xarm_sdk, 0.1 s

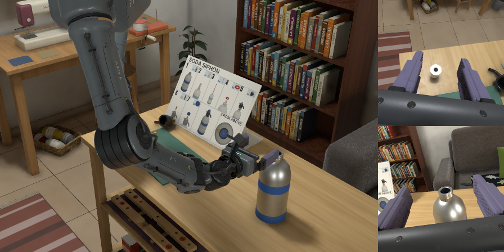R 428 -8 1093, 53 85 -7, 85 -53 0, 94. L -168 409 975, -41 70 -59, 87 50 0, 54. Base. Camera 438 -1180 1847, -16 85 -51, 98 18 0
right.set_servo_cartesian([427.5, -7.9, 1093.0, -179.8, -86.1, 57.9])
right.set_gripper_position(850)
left.set_servo_cartesian([-167.7, 409.4, 975.0, -179.8, -53.9, 119.8])
left.set_gripper_position(488)
base.move(0.0, 0.0, 0.0)

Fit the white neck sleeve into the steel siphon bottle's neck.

right.set_servo_cartesian([427.5, -7.9, 1069.0, -179.4, -86.1, 57.5])
left.set_servo_cartesian([-167.7, 409.4, 951.0, -179.8, -53.9, 119.9])
